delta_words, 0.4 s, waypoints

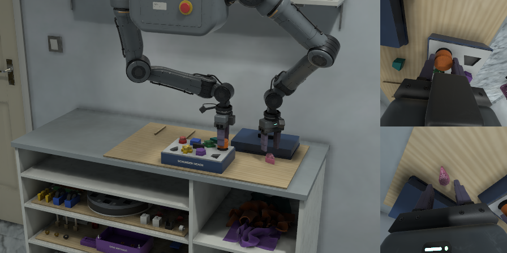R 339 852 2092, 0 100 0, -89 0 -46, 50. L 142 829 2098, 0 100 0, -38 0 -93, 43. Base. Camera 928, 0 34 94, 100 -1 0

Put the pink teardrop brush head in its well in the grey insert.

R right 0 tipaway 0 L down 3 near 1 tipaway 0 close 9 B500500500
